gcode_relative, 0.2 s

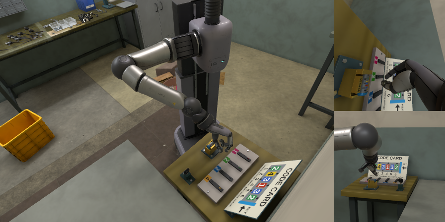R 490 -159 65, 51 -10 -86, 35 93 10, 0, tips 13 31 104, 13 49 104, 5 36 61, -8 34 54. Base. Camera 847 -413 695, -70 13 -70, 29 95 -11

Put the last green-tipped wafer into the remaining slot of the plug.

G91 G1 X10.2 Y3.7 Z-1.2 A-0.3 B-1.1 C6.9 S0.0
M100 (thumb) 0.1 1.0 0.4
M100 (index) 0.3 -0.3 0.3
M100 (middle) 0.0 0.0 0.6
M100 (ring) 0.0 0.0 0.4
